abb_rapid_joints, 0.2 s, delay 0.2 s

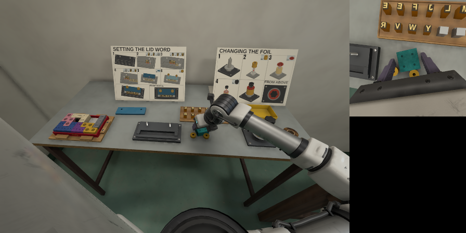R joints 54 92 -84 130 -99 71 34, 670 141 37, 33 32 -89, 70 -71 0, 67. Torso joints 534. Base. Camera 241 41 509, 62 36 -70, 50 -87 0
MoveAbsJ [54.2,92.0,-83.7,130.3,-99.3,70.5,33.7], vmax, fine, tool0;
g_MoveTo 67.2;
Set_torso [533.8];
Set_base [0.0,0.0,0.0];

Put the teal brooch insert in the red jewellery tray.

MoveAbsJ [54.4,91.9,-83.7,130.3,-99.1,70.4,32.9], vmax, fine, tool0;
g_MoveTo 50.2;
Set_base [0.1,-0.1,0.0];
